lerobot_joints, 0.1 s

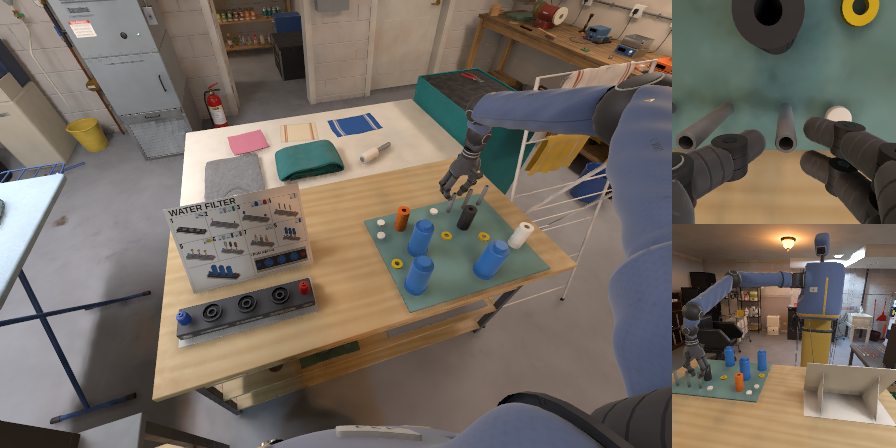R joints 90 43 -124 54 -61 18 11, 903 -626 111, 0 0 -100, -8 100 0, 29, tips 0 -27 177, 15 25 178, -15 25 178. Torso joints 905. Head -9 48. Camera 137 -22 879, 66 -10 -75, -16 -99 0
{"j1.pos": 90.2, "j2.pos": 43.2, "j3.pos": -123.7, "j4.pos": 54.4, "j5.pos": -61.4, "j6.pos": 18.4, "j7.pos": 11.1, "grip.pos": 19, "thumb_x.pos": 0.0, "thumb_y.pos": -26.8, "thumb_z.pos": 176.6, "index_x.pos": 15.2, "index_y.pos": 25.1, "index_z.pos": 178.0, "middle_x.pos": -15.2, "middle_y.pos": 24.9, "middle_z.pos": 177.8, "t1.pos": 905.1, "pan.pos": -9.2, "tilt.pos": 47.8}

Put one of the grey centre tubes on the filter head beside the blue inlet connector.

{"j1.pos": 90.2, "j2.pos": 43.2, "j3.pos": -123.7, "j4.pos": 54.4, "j5.pos": -61.4, "j6.pos": 18.4, "j7.pos": 11.2, "grip.pos": 16, "thumb_x.pos": 0.0, "thumb_y.pos": -22.8, "thumb_z.pos": 176.6, "index_x.pos": 15.2, "index_y.pos": 21.1, "index_z.pos": 178.0, "middle_x.pos": -15.2, "middle_y.pos": 21.9, "middle_z.pos": 177.8, "t1.pos": 905.1, "pan.pos": -9.1, "tilt.pos": 47.8}
